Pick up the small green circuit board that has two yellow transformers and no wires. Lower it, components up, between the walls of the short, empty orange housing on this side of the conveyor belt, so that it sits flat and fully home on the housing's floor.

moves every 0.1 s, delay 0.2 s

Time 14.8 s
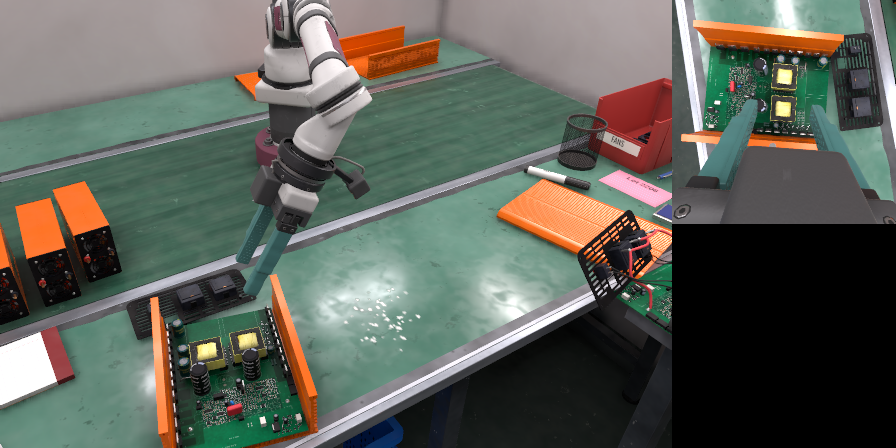C535 R475615390454588486471501596053

hold
hold
hold
hold
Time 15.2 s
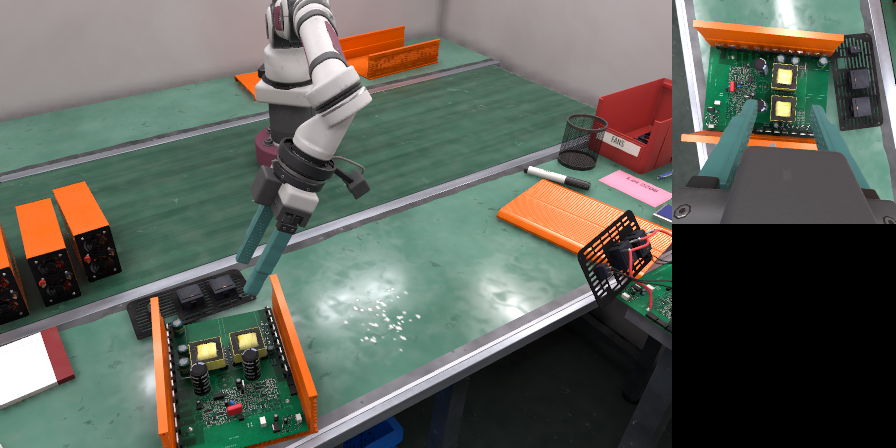C535 R475615390454588486471501596053

done
